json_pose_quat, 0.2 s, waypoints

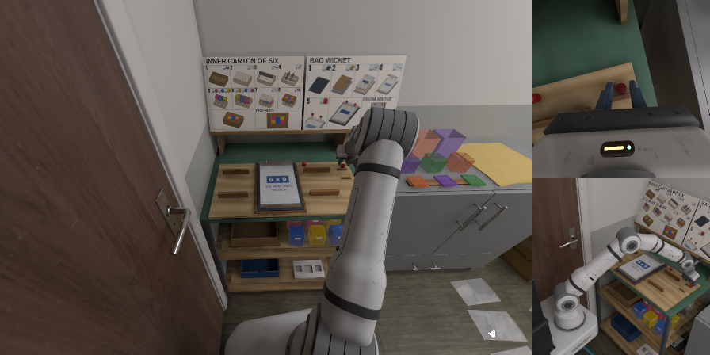R 704 -345 42, 43 -14 -89, -30 -95 1, 29. Base. Camera 6 137 628, 74 -12 -66, -16 -99 0
{"arm": {"position": [0.704, -0.345, 0.042], "rotation": [0.041, 0.962, -0.144, 0.230], "gripper": 0.029}, "base": [0.000, 0.000, 0.000]}

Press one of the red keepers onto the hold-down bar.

{"arm": {"position": [0.704, -0.345, 0.032], "rotation": [0.040, 0.962, -0.145, 0.230]}}
